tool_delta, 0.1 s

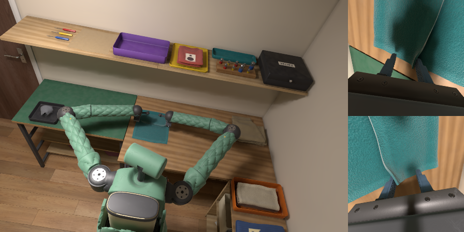R 173 1510 1307, 4 90 43, 9 -44 90, 48. L -92 1509 1333, 5 90 44, -9 44 -89, 48. Base. Camera 1547, 11 73 68, 99 -15 0

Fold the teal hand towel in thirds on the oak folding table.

R500499494 L500501494499500500500 B500500500
